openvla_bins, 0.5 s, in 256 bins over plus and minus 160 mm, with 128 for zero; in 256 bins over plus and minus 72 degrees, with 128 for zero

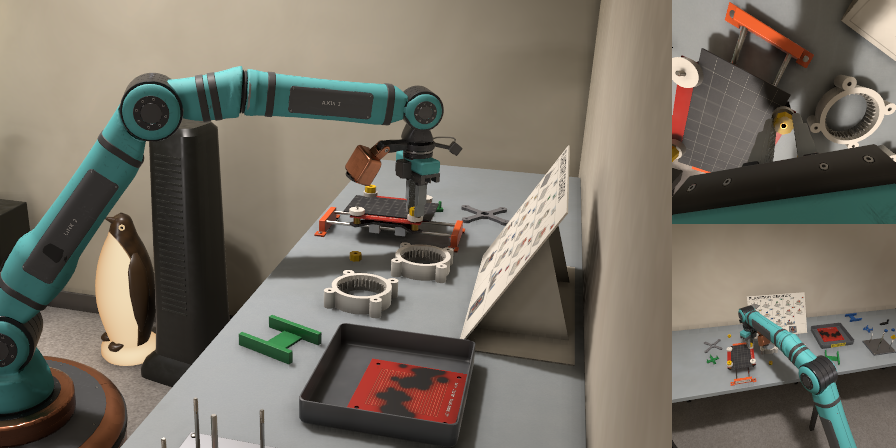R 174 -34 1791, -1 94 35, 43 32 -84, 24. Base. Camera 687, 2 -94 -35

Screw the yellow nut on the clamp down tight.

128 128 128 128 127 128 91 128 128 128
